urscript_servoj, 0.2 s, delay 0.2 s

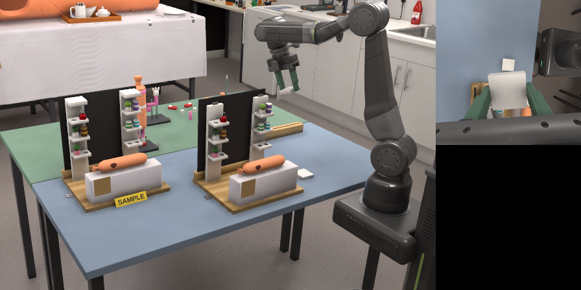R joints -21 26 70 -3 104 101, 481 84 1077, -30 -17 -94, -93 -15 33, 53. Torso joints 383. Base. Camera -827 1280 1607, 76 -52 -40, -55 -83 3
servoj([-0.3730, 0.4566, 1.2167, -0.0464, 1.8176, 1.7660])
rq_move(132)
set_torso([0.383])
set_base([0.000, 0.000, 0.0000])

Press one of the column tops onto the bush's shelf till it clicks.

servoj([-0.5410, 0.3557, 1.2381, 0.0119, 1.6245, 2.0899])
rq_move(156)
